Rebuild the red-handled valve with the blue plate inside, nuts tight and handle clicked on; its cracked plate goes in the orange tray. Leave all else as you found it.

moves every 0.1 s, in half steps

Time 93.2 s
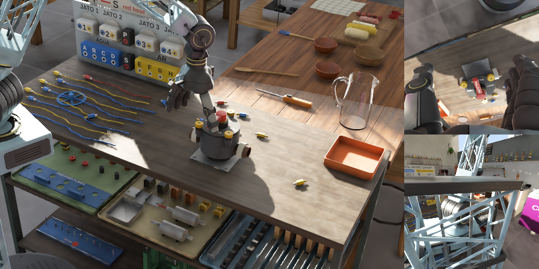C534 R503736628500600500436500577152t500408676i530590678m500590678r470590678e413600598

hold
B499500497
B498500490
B495500479
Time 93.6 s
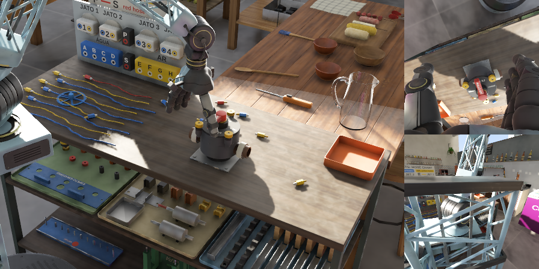C534 R503736626500600500438500578152t500408676i530590678m500590678r470590678e413600597

R500500497 B492500468
B489500458
B488501448
R500500497 B486501440
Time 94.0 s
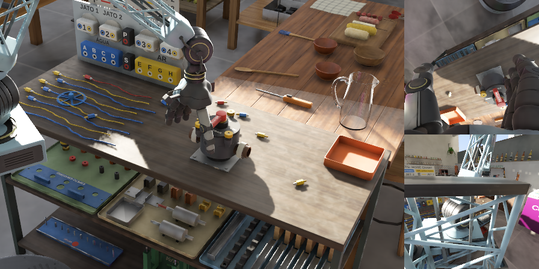C534 R502736603500600500448500585152t500408676i530590678m500590678r470590678e409600587

B484501433
B482501428
B481501423
B480501420
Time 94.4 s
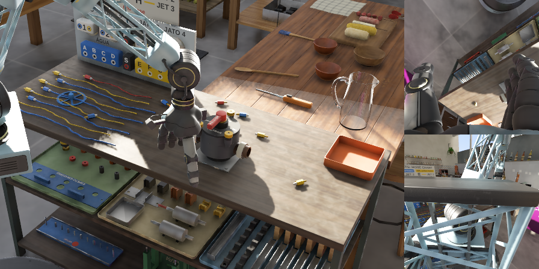C534 R494736567500600500466500594152t500408676i530590678m500590678r470590678e400600571

B480502419
B480502419
B481501422
B482501426
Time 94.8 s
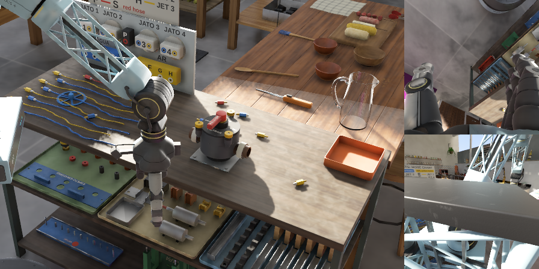C534 R476736530500600500488500599152t500408676i530590678m500590678r470590678e386600555

B483501430
B484501436
B486501444
B489501453
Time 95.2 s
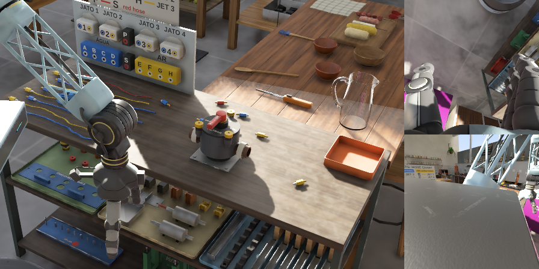C534 R458736505501600500505500600152t500408676i530590678m500590678r470590678e372600545

R501500501 B491501463
B493501473
R503498503 B496500484
R503498503 B500500493
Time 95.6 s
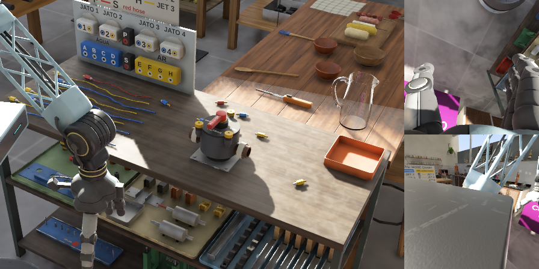C534 R449735497501600500512500599152t500408676i530590678m500590678r470590678e365600541

B506500492
B514500482
B523500470
R500502497 B531499459
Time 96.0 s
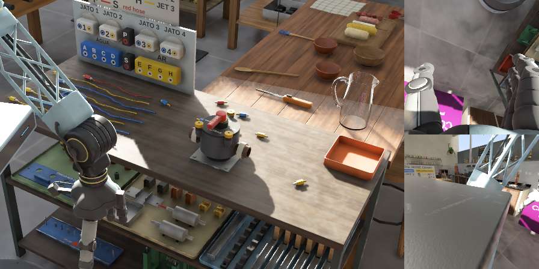C534 R451735489501600500518500598152t500408676i530590678m500590678r470590678e368600539

B538499448
B545498440
B551497433
R500502497 B555496426
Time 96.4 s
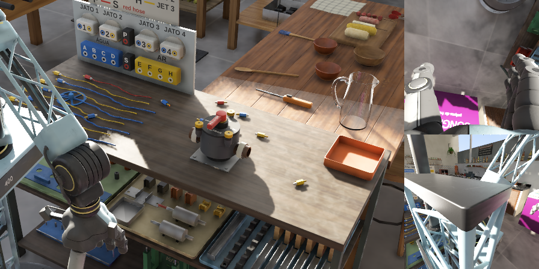C534 R450735464500600500534500594152t500408676i530590678m500590678r470590678e377600528

B558496423
B561496422
B562496421
R500500500 B561495420
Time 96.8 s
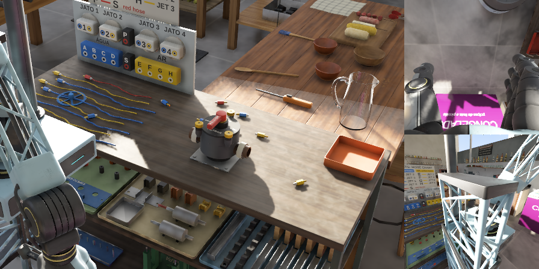C534 R443736433500600500554500584152t500408676i530590678m500590678r470590678e385600511

B559496422
B556496427
B552496433
B547497439
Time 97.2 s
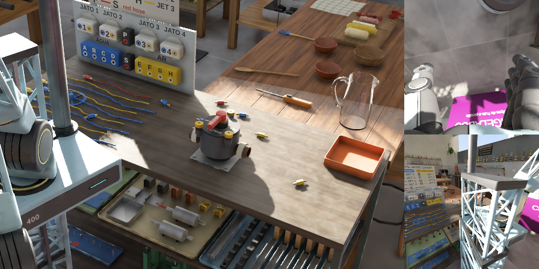C534 R429736406500600500570500571152t500408676i530590678m500590678r470590678e389600495

B540498450
R503498503 B533498459
B525499468
B516499480
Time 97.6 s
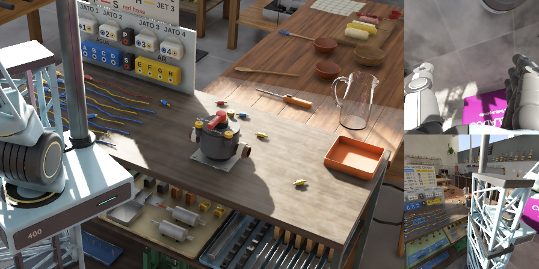C534 R421736393501600500578500563152t500408676i530590678m500590678r470590678e391600484

R503500500 B507499491
R503498503 B502499500
B501499508
B503499516
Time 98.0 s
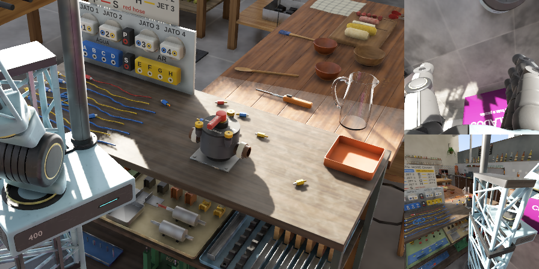C534 R423735392501600500577500563152t500408676i530590678m500590678r470590678e392600482

B504499524
R501500499 B506499531
R503500500 B507500538
B508500545
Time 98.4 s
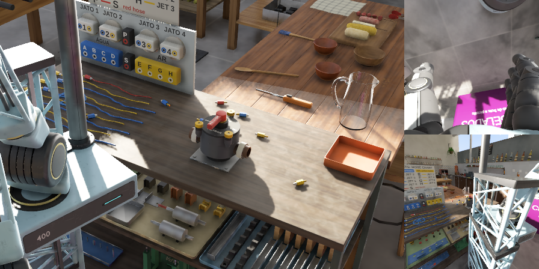C534 R439736393501600500571500570152t500408676i530590678m500590678r470590678e398600481

B509500552
B510500557
R501500501 B512500562
B513500567
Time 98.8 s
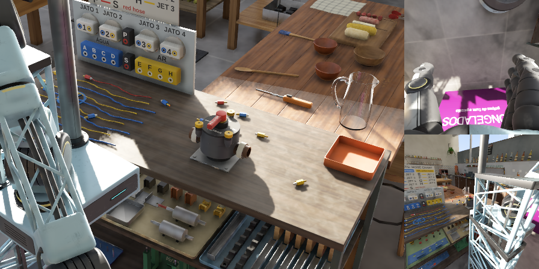C534 R466736400501600500559500581152t500408676i530590678m500590678r470590678e412600479

B514500572
B514500577
B515501581
R501500501 B515501584
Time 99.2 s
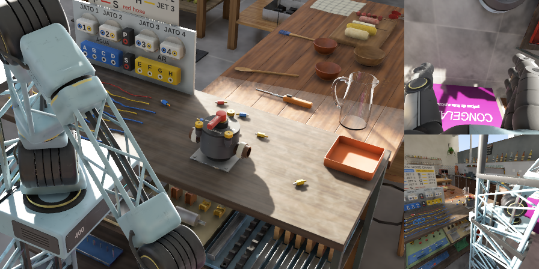C534 R499736415500600500541500591152t500408676i530590678m500590678r470590678e429600481

B516501586
B516501587
B517501589
B517501590
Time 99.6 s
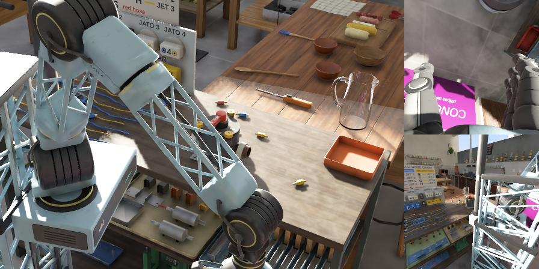C534 R532736439500600500518500598152t500408676i530590678m500590678r470590678e449600487

B517501590
B516501589
B516501587
B516501585
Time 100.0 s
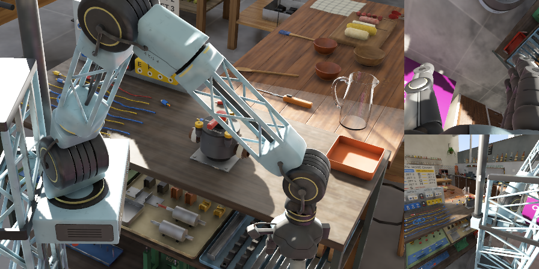C534 R559736471500600500495500600152t500408676i530590678m500590678r470590678e466600498

B515501582
B514501579
B514501574
B513501569
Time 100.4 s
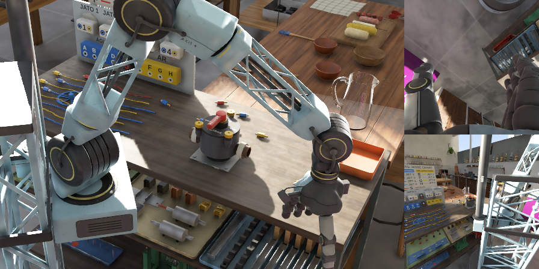C534 R576736504500600500474500596152t500408676i530590678m500590678r470590678e480600511

R501500499 B512501564
B511501558
B510500552
B509500545
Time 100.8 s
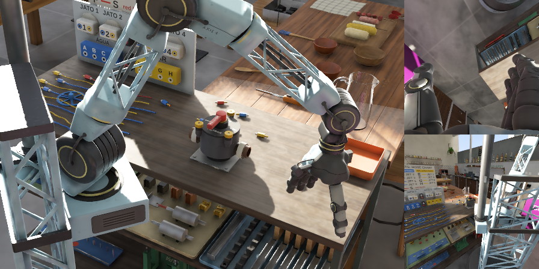C534 R583736530500600500459500591152t500408676i530590678m500590678r470590678e488600523

R499500499 B508500539
B506500532
R500500497 B505500525
B503500516
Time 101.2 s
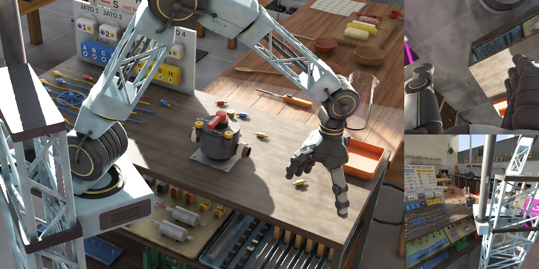C534 R586736545500600500451500587152t500408676i530590678m500590678r470590678e492600530

R500498497 B502500509
hold
hold
hold
R493492513t500503500i500497500m500497500r500497500 B500500500
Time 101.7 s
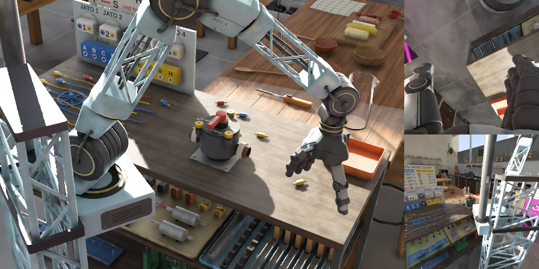C534 R586735546500600500450500587152t500408676i530590678m500590678r470590678e492600531

R484484530t500506500i500494500m500494500r500494500
R474480553500498500500t500509500i500491500m500491500r500491500
R464482572500494500500t500510500i500490500m500490500r500490500
R457482590500490500500t500510499i500490499m500490499r500490499
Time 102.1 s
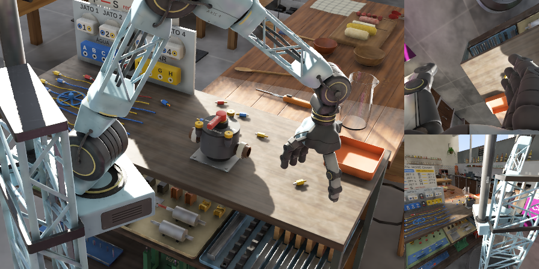C534 R581732556500600500449500586140t500417676i530580679m500580679r470580679e488597535

R449480603500488500500t500508499i500490499m500490499r500490499
R445482610500486500500t500507500i500490500m500490500r500490500
R444484611501484501500t500506500i500489500m500489500r500489500
R445484615501484501500t500507500i500489500m500489500r500489500
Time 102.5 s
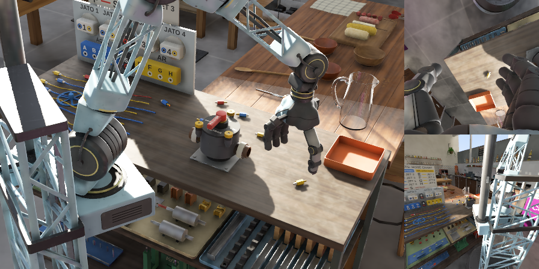C534 R570729577501600500441501581119t500426676i530568678m500568678r470568678e480594543

R444486614500482503500t500508500i500488500m500488500r500488500
R444488614500482500500t500508499i500489500m500489500r500489500
R445488613501482501500t500509499i500488500m500488500r500488500
R445488613501482501500t500509500i500488500m500488500r500488500
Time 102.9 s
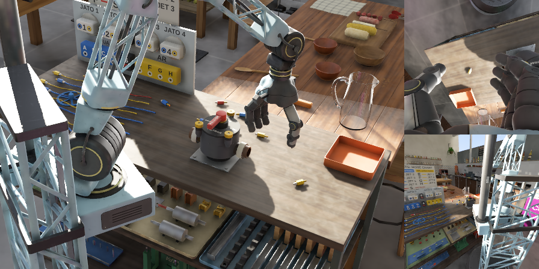C534 R558726600501600500431501573096t500434676i530554678m500554678r470554678e476592550

R446490614501480501500t500510500i500488500m500488500r500488500
R444492614501480501500t500510500i500488500m500488500r500488500
R444490614501480501500t500511500i500489500m500489500r500489500
R444490614501482501500t500510500i500495500m500495500r500495500e517506523
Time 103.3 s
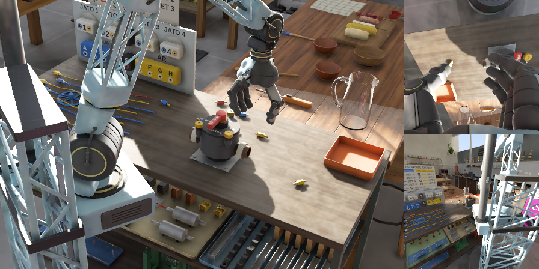C534 R546724623500600499422501563071t500445676i530540678m500540678r470540678e476592555

R445492615501482501500t500511500i500496500m500496500r500496500
R445494613500484500500t500511500
R445494613500484500500t500507500i500499500m500499500r500499500
R445496610503486500500t500509499i500494499m500494499r500494499
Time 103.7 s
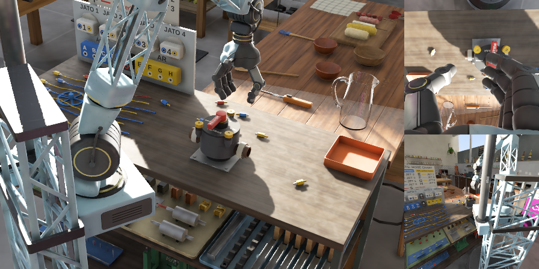C534 R535722646500600499415501553057t500456676i530536678m500536678r470536678e481595562

R449498606503488500500t500501500i500499500m500499500r500499500
R455500589501490501500t500503500
R464502575t500506499i500499500m500499500r500499500
R475506552t500518496i500492498m500492498r500492498
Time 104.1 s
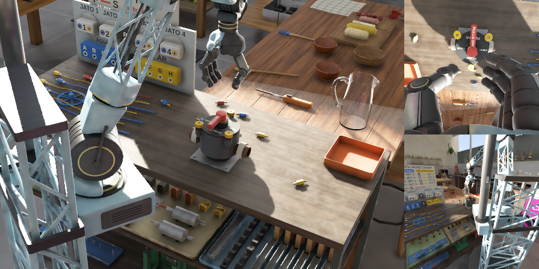C534 R525722664500600499412500547051t500461676i530534678m500534678r470534678e486598570

R484508532t500502500i500501500m500501500r500501500
R491506514
hold
hold
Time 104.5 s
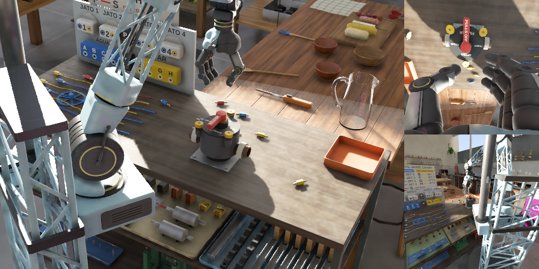C534 R523724669500600500412500547047t500464675i530535678m500535678r470535678e488599573

hold
hold
R503510494
R506524486
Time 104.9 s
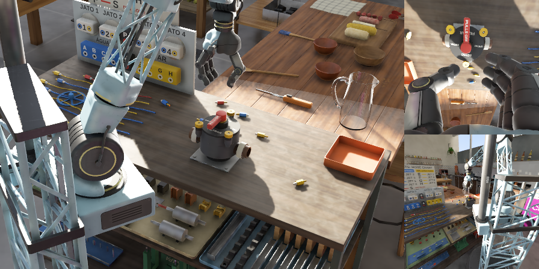C534 R523725668500600500412500547049t500463676i530535678m500535678r470535678e488599573

R507540476500502500500
R509550472
R507554473501504499500
R506552477
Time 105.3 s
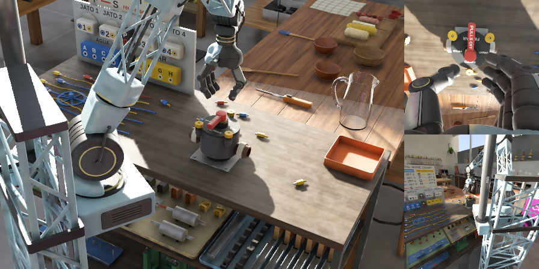C534 R525735663500600500413500549049t500463676i530535678m500535678r470535678e491600573

R503540486
R501530493
R501516499
hold
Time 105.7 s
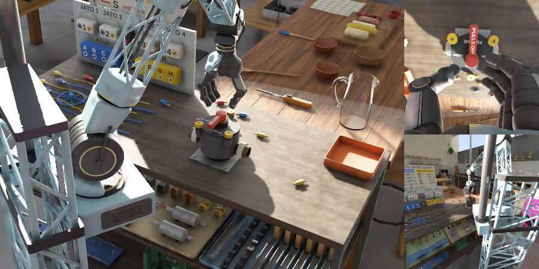C534 R525740662500600500413500549049t500463676i530535678m500535678r470535678e493602574

hold
R500514497500502500500
R500532494
R500548494
R500550497t500501500i500499500m500499500r500499500
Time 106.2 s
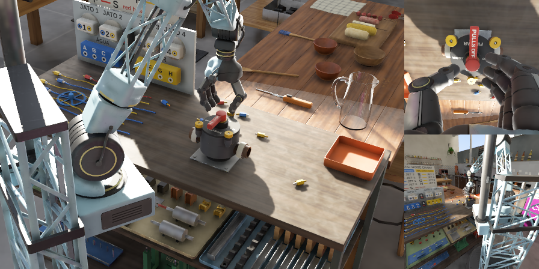C534 R525746661500600500413500550049t500463676i530535678m500535678r470535678e496603576

R500542500t500505500i500495500m500495500r500495500
R500532500t500508500i500492500m500492500r500492500
R500516500t500511500i500489500m500489500r500489500
Rt500511500i500489500m500489500r500489500
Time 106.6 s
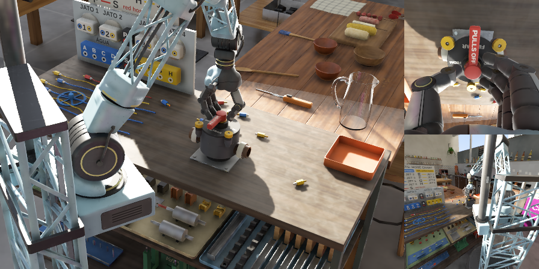C534 R525752661500600500413500550036t500470676i530528678m500529678r470528678e499606578

Rt500501500i500500499m500499500r500500499
Rt500509496i500498498m500495497r500498498
Rt500521491i500493497m500488496r500493497
Rt500529487i500487496m500483494r500487496
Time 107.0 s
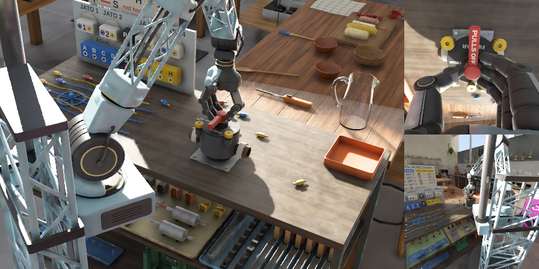C534 R525753661500600500413500550030t500475674i530523676m500529678r470523676e499606578

Rt500525488m500482494
Rt500526488i500487496m500476492r500490497
Rm500474492
Rt500525489
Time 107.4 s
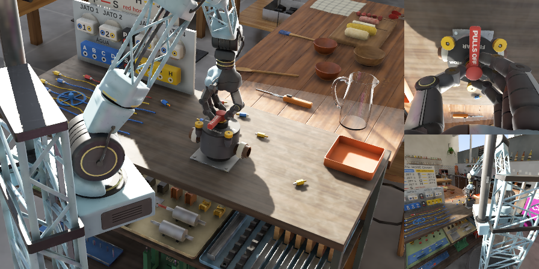C534 R525753661500600501413500550029t500478673i530520676m500530678r470510673e499606578

Ri500487496r500499500
R500500500499500499500
hold
hold
R500494500
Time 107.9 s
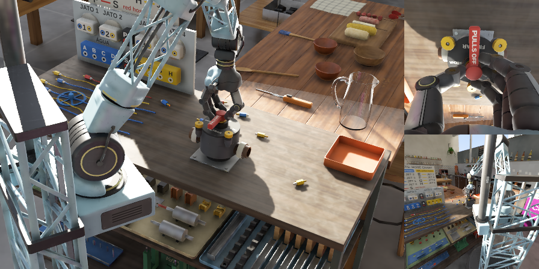C534 R525753661500600500413500550029t500478674i530520676m500530678r470509673e499606579

R500488500
R500482500
R499482499t500525489i500486495m500472491r500499500
R500484500
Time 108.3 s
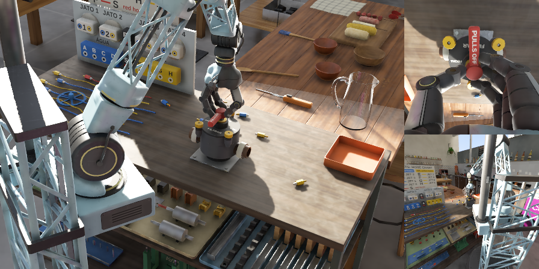C534 R525750661500600500413500550029t500479674i530520676m500531678r470509673e498605578

R500484500
R500480500
R500480500
R500486500
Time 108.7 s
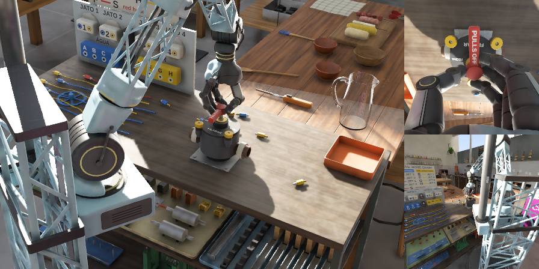C534 R525746661501600500413500550029t500479674i530520676m500531679r470508673e496603576

hold
hold
hold
R496488504
R489480511
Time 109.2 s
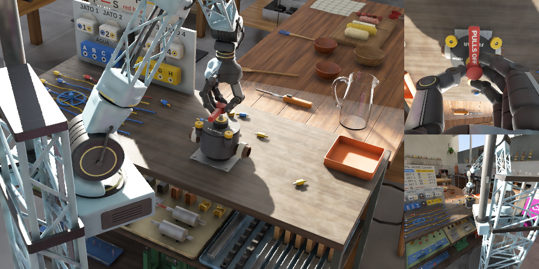C534 R525745661500600500413500550029t500479674i530520676m500531679r470508673e495603576

R473484524
R457500539t500524490i500485495e503506520
R440520556501500501500e510514535
R430534566503500503500
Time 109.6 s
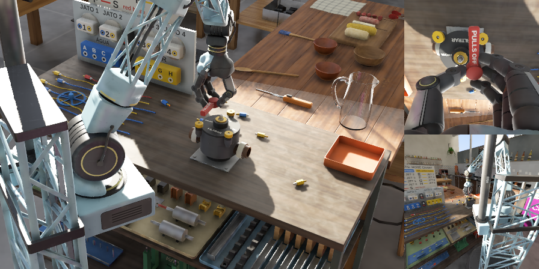C534 R517744668500600500413500550029t500479674i530520677m500531679r470508673e495604580

R420546573503500503500
R414554578503500503500
R413560580503500503500
R416564577503500503500
